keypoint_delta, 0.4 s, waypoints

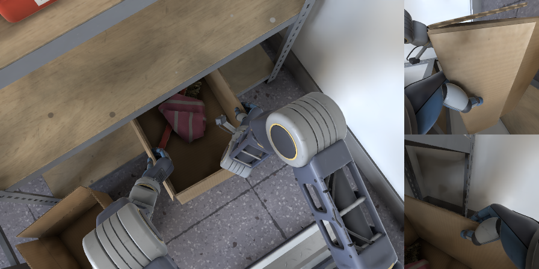R 113 1065 309, -33 75 56, 86 0 51, 7, tips 13 28 104, 18 46 105, 2 48 105, -11 49 101. L -128 1074 165, -36 71 61, -86 0 -51, 5, tips 12 -25 104, 17 -43 105, 2 -43 106, -11 -44 103. Camera 1413, 0 98 21, 100 0 0

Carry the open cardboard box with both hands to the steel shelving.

R418515528509500508499500500t506538478i498479489m501492497r500497499 L423516523508498507500498501t505463480i498519489m503514492r502510495
